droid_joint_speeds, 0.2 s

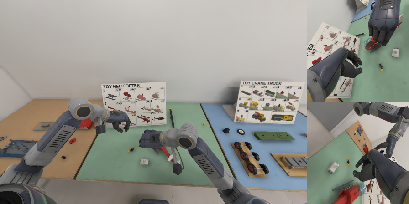R joints 31 30 -65 119 51 -77 -39, 364 51 108, 30 22 -93, -5 98 22, 4, tips 15 33 124, 16 60 125, 6 44 74, -10 41 65, -22 39 59. L joints 63 60 -67 114 75 -85 -10, 429 177 144, 0 0 -100, -63 77 1, 6, tips 15 -36 125, 24 -57 126, 6 -58 125, -10 -40 66, -21 -39 60. Torso joints 530. Base. Camera 118 5 601, 77 4 -64, 5 -100 0

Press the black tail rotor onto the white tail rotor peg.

[-0.14, -0.01, -0.22, -0.15, -0.14, 0.32, -0.59, 0.96, 0.000, 0.000, 0.000, 0.000, 0.000, 0.000, 0.000, 0.000, 0.000, 0.000, 0.000, 0.000, 0.000, 0.000, 0.000, 0.00, 0.00, 0.00, 0.00, 0.00, 0.00, 0.00, 0.93, 0.000, 0.000, 0.000, 0.000, 0.000, 0.000, 0.000, 0.000, 0.000, 0.000, 0.000, 0.000, 0.000, 0.000, 0.000, 0.000, 0.000, 0.000, 0.00]
